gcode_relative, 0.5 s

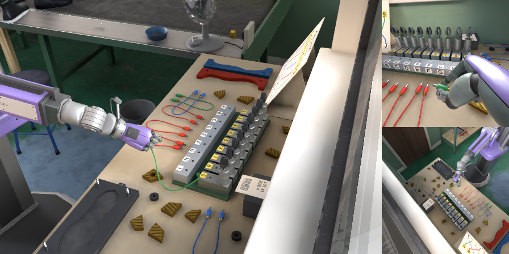R 641 298 92, 0 65 -76, 100 7 5, 0, tips 17 38 121, 16 62 122, 7 33 71, -8 29 64, -17 31 57. Base. Camera 1395 -474 962, -48 63 -61, 81 58 -4

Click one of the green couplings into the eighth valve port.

G91 G1 X51.3 Y7.9 Z114.9 A6.0 B2.2 C5.4 S0.0
M100 (thumb) 1.2 6.7 -3.4
M100 (index) 1.9 -9.9 -3.0
M100 (middle) 0.0 0.1 -1.0
M100 (little) -0.1 -0.2 -1.2
